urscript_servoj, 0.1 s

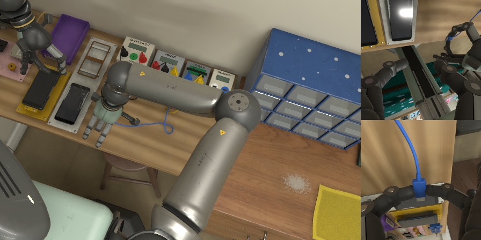R joints 92 18 -103 109 -64 0 6, 429 38 81, -3 25 -97, -99 9 6, 11, tips 0 -17 128, 23 84 143, 0 12 130, -23 79 145. L joints 121 47 -125 103 -61 44 -122, 478 199 208, -26 -41 -87, 5 -91 41, 38, tips 0 29 145, 23 -102 129, 0 -27 146, -23 -98 133. Torso joints 741. Base. Camera 76 -232 1126, 38 4 -92, 31 -95 9
servoj([1.6132, 0.3159, -1.7908, 1.9094, -1.1106, -0.0039, 0.1117]) # right
rq_move(232) # right
set_thumb([0.000, -0.017, 0.128]) # right
set_index([0.023, 0.084, 0.143]) # right
set_middle([0.000, 0.012, 0.130]) # right
set_ring([-0.023, 0.079, 0.145]) # right
servoj([2.1068, 0.8270, -2.1815, 1.8005, -1.0667, 0.7681, -2.1254]) # left
rq_move(179) # left
set_thumb([0.000, 0.029, 0.145]) # left
set_index([0.023, -0.102, 0.129]) # left
set_middle([0.000, -0.027, 0.146]) # left
set_ring([-0.023, -0.098, 0.133]) # left
set_torso([0.741])
set_base([0.000, 0.000, 0.0000])

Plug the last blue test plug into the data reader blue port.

servoj([1.5440, 0.4414, -1.7150, 1.9664, -1.0645, -0.0350, 0.3837]) # right
rq_move(255) # right
set_thumb([0.000, -0.005, 0.122]) # right
set_index([0.023, 0.081, 0.144]) # right
set_middle([0.000, -0.006, 0.118]) # right
set_ring([-0.023, 0.077, 0.146]) # right
servoj([2.1066, 0.8273, -2.1821, 1.8003, -1.0668, 0.7680, -2.1266]) # left
rq_move(178) # left
set_index([0.023, -0.103, 0.130]) # left
set_ring([-0.023, -0.102, 0.129]) # left
